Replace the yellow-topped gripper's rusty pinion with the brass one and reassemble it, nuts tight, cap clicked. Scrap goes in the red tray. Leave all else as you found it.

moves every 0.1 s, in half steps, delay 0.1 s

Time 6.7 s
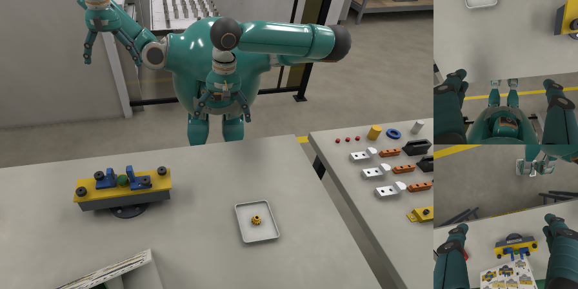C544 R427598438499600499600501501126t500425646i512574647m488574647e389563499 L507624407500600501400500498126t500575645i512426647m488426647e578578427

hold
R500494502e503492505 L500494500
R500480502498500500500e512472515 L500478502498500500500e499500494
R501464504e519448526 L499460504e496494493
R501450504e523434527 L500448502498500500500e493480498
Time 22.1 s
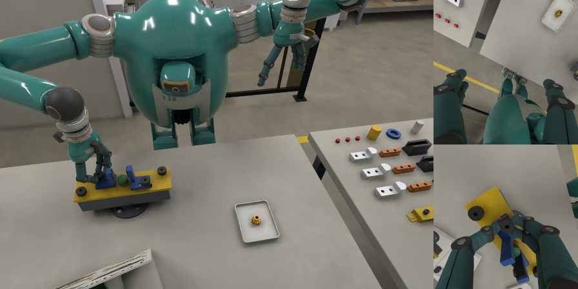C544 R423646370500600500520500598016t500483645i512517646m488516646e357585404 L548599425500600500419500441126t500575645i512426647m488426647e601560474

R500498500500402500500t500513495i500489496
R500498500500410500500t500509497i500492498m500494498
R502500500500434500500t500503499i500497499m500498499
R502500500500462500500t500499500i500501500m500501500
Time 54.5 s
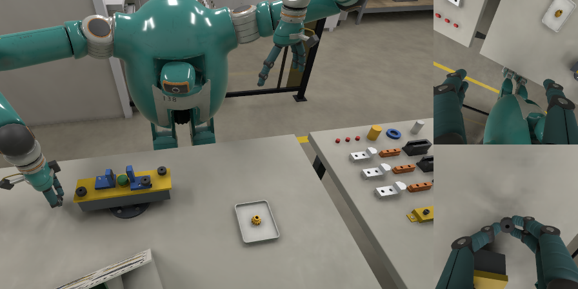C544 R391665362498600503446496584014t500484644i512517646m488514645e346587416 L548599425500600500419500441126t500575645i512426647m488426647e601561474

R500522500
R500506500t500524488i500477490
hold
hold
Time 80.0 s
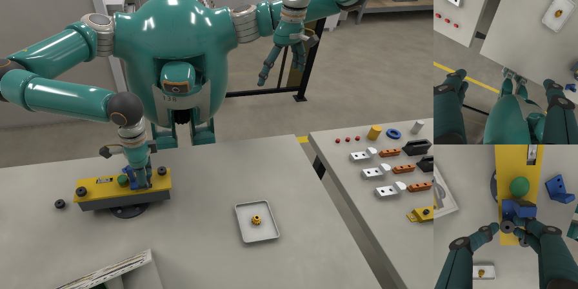C544 R455645366500600500482500598024t500480645i512521646m488521646e384585388 L548599425500600500419500441126t500575645i512426647m488426647e601560474

R498500500500582500500t500496500m500502500
R498500500500598502500t500497501i500502500m500502501e498490500
R498500502500604502500
R498500502500602500500
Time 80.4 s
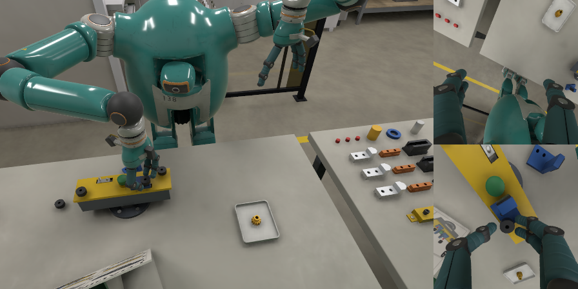C544 R455645366500600500543500590031t500475645i512524647m488523646e384584388 L548599425500600500419500441126t500575645i512426647m488426647e601560474

R498500500500598500500
R498500500500586500500t500505500i500495500m500495500
R500500500500562500500
R500500500500536500500t500505500i500495500m500495500
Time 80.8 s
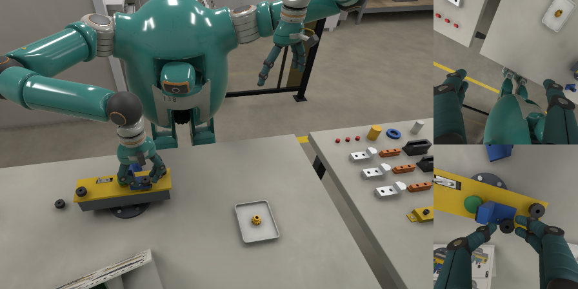C544 R455645366500600500590500544028t500477646i512522647m488522647e384583388 L548599425500600500419500441126t500575645i512426647m488426647e601561474

R500500500500516500500t500504500i500495500m500495500
Rt500506498i500495499m500495499
R500500500t500514494i500489496m500489496
Rt500514494
R500500500500490500500t500513495i500489496
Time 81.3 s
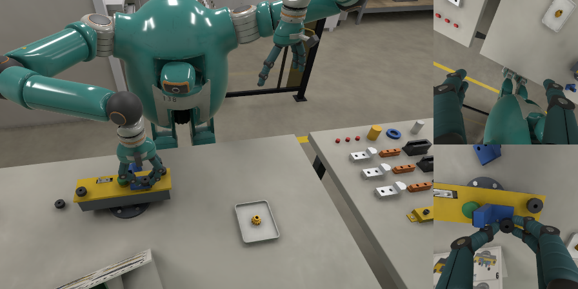C544 R455646366500600500594500534018t500482645i512518646m488517646e384583388 L548599425500600500419500441126t500575645i512426647m488426647e601561474

R500498500500464500500t500513495m500490497
R502498500500438500500t500514495
R502498500500414500500t500512496m500491497
R502498498500400500500i500490497m500492497e502498500
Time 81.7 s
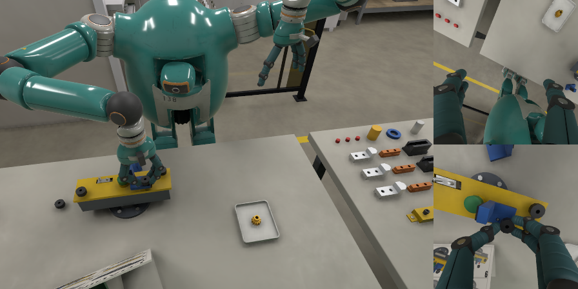C544 R455646366500600500583500556016t500483645i512518646m488516646e384584388 L548599425500600500419500441126t500575645i512426647m488426647e601561474

R502500498500396500500t500511496m500493497
R500500500500398500500t500510496i500491497m500493498
R500500502500402500500t500511496i500490497
R500498500500414500500t500507497i500494498m500495498
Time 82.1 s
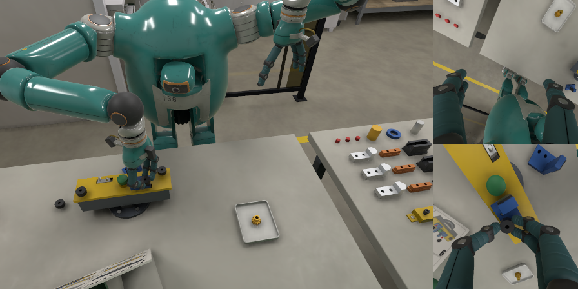C544 R455646366500600500523500597017t500483645i512518646m488516646e384584388 L548599425500600500419500441126t500575645i512426647m488426647e601560474

R500500500500442500500t500501500i500499500m500499500
R500500500500470500500t500499500i500501500m500501500
Rt500498500i500502500m500502500
R500500500500506500500t500497500i500503500m500504500
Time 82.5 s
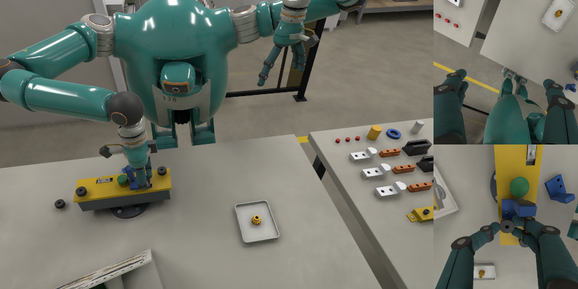C544 R455645366500600500478500597019t500482645i512519647m488517647e384585388 L548599425500600500419500441126t500575645i512426647m488426647e601561474

R500500500500530500500t500494500i500505500m500506500
R500500500500556500500i500505500m500506500
R498500500500582500500t500496500i500503500
R498500500500598500500e498490502
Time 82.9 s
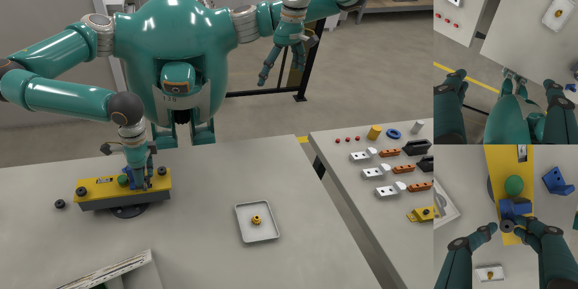C544 R455645366500600500498500600030t500476645i512524647m488522647e384585388 L548599425500600500419500441126t500575645i512426647m488426647e601561474

R498500500500604500500
R498498500500602500500
R498500502500598500500
R500500500500586500500t500505500i500495500m500495500
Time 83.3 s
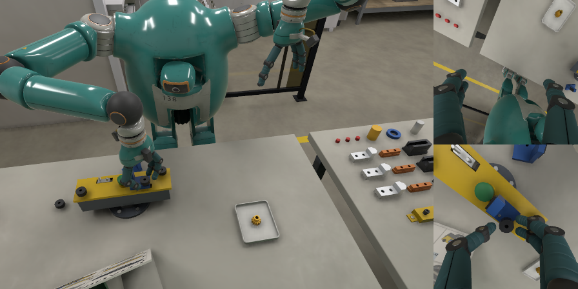C544 R455645366500600500567500575033t500475645i512525647m488524647e384583388 L548599425500600500419500441126t500575645i512426647m488426647e601560474

R500500500500562500500
R500500500500536500500t500505500i500495500m500495500
Rt500505500i500495500m500495500
R500500500500492500500t500506499i500495499m500496499
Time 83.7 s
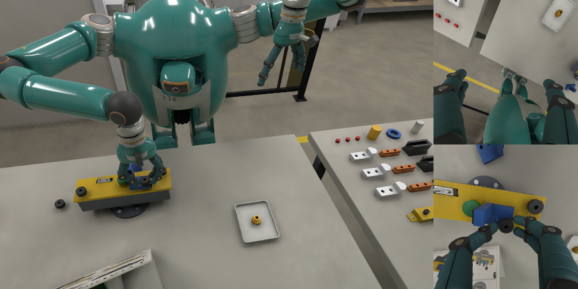C544 R455645366500600500593500536024t500479645i512520647m488520647e384583388 L548599425500600500419500441126t500575645i512426647m488426647e601560474

R500500500500464500500t500515494i500489496m500489496
R502500500500438500500t500517492i500487495m500488495
R502500500500416500500t500516493i500487495m500488496
R502498500500402500500i500487495m500488496
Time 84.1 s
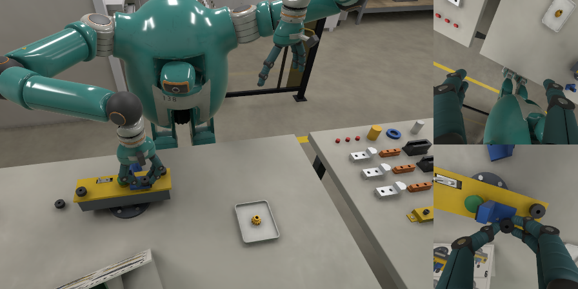C544 R455646366500600500583500556016t500483645i512517646m488516646e384584388 L548599425500600500419500441126t500575645i512426647m488426647e601560474

R502498500500396500500t500516493i500486495m500487496e502498498
R502498500500398500500
R502498500500402500500
R500498500500416500500t500510496i500492497m500493497
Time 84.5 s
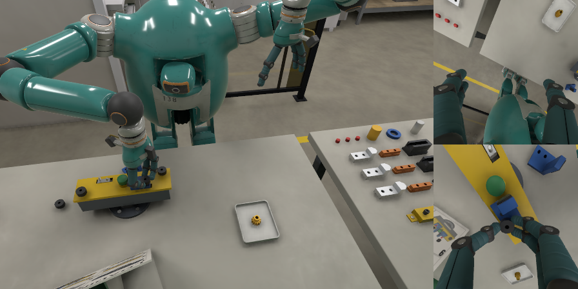C544 R455646366500600500523500597016t500483645i512517646m488516646e384584388 L548599425500600500419500441126t500575645i512426647m488426647e601561474

R500500500500442500500t500502500i500499500m500499500
R500500500500468500500t500499500i500501500m500501500
Rt500498500i500502500m500502500
R500500500500508500500t500497500i500503500m500503500
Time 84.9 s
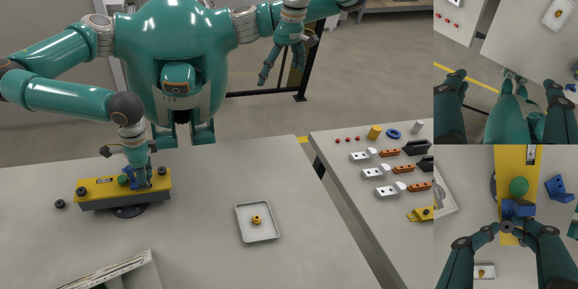C544 R455645366500600500477500597019t500482645i512518647m488517646e384585387 L548599425500600500419500441126t500575645i512426647m488426647e601561474

R500500500500532500500t500495500i500505500m500506500
R500500500500556500500t500495500m500506500
R498500500500580500500t500496500
R498500500500598500500i500502500
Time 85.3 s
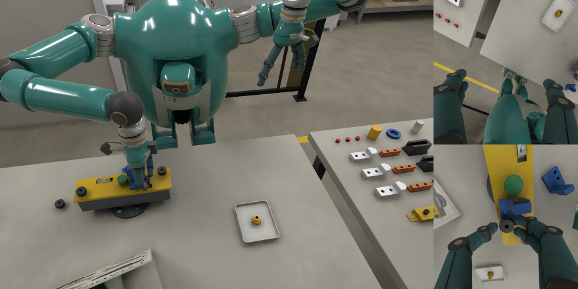C544 R455645366500600500499500600028t500477645i512523647m488522646e384585387 L548599425500600500419500441126t500575645i512426647m488426647e601561474

R498500500500604500500e500490502
R498500500500604500500t500499500
R498500500500598500500
R498502502500586502500t500504500i500495500m500496500
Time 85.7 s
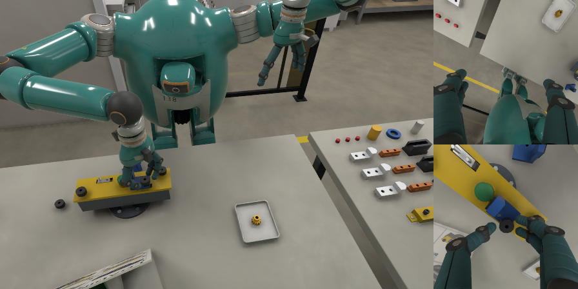C544 R455645366501600500567500574032t500475645i512524647m488524646e384583388 L548599425500600500419500441126t500575645i512426647m488426647e601560474

R500500500500562502500
R502498500500536500500t500505500i500495500m500496500
R500500500t500504500i500495500m500496500
R500500500500492500500t500504500m500496500
